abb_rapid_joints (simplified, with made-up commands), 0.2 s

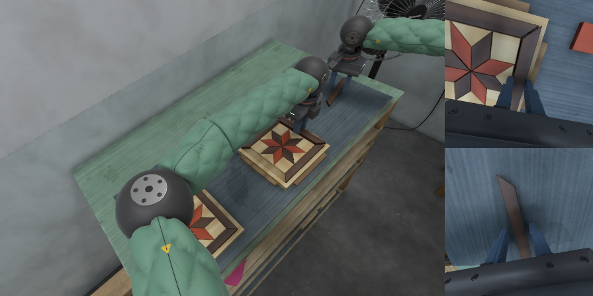R joints 54 86 -57 100 -93 87 -83, 642 -702 45, 0 1 -100, 99 13 0, 37. L joints 93 -15 -98 76 -86 82 87, 630 -434 58, 0 1 -100, -6 -100 -1, 20. Torso joints 587. Camera 381 62 668, 50 -35 -79, -70 -70 -13
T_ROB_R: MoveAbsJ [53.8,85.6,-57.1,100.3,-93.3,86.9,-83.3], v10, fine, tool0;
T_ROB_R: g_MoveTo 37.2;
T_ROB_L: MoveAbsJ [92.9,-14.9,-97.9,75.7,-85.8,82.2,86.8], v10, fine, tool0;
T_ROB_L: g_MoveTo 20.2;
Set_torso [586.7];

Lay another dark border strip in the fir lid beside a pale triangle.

T_ROB_R: MoveAbsJ [53.4,85.7,-57.3,100.4,-93.5,86.1,-83.2], v30, fine, tool0;
T_ROB_L: MoveAbsJ [92.8,-14.6,-98.0,76.0,-85.9,82.0,86.9], v30, fine, tool0;
T_ROB_L: g_MoveTo 11.2;
